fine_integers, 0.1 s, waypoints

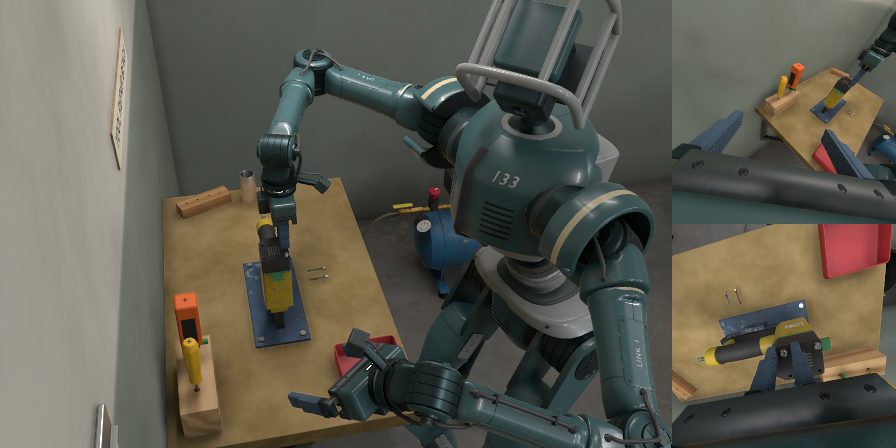R 399 -256 233, 0 0 -100, 26 97 0, 20. L 517 188 337, 35 -80 -50, -92 -40 1, 110. Base. Camera 808 826 1147, -35 -71 -61, -89 45 -1
39927,-25566,23341,-4140,-31122,60,2034,51701,18770,33685,19458,-12676,11251,11000,0,0,0

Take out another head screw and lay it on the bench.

39997,-25628,23444,-4135,-31060,21,34,51614,18794,33600,19482,-12659,11199,11000,39,54,4
